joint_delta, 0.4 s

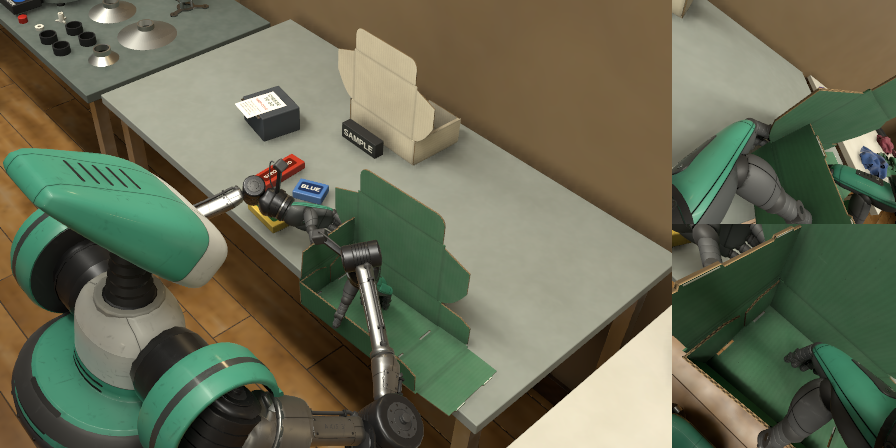R joints 64 22 -61 94 49 -87 48, 506 6 818, -34 5 -94, 92 23 -32, 96, tips 16 -9 123, 21 105 124, 4 106 125, -13 107 121, -28 103 103. L joints 33 36 -19 86 99 -56 29, 573 128 874, -17 -96 -23, -96 11 25, 96, tips 15 12 123, 21 -105 124, 5 -106 125, -12 -107 122, -28 -104 102. Torso joints 205. Base. Camera -232 -795 2066, 48 56 -68, 76 -65 1

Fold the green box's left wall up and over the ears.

R498496500483509500493499t501501501i500501500m499514498r500501500l500502498 L441509500596422619583500t500500501i501499499m499500500r500508502l500500500 B500500500
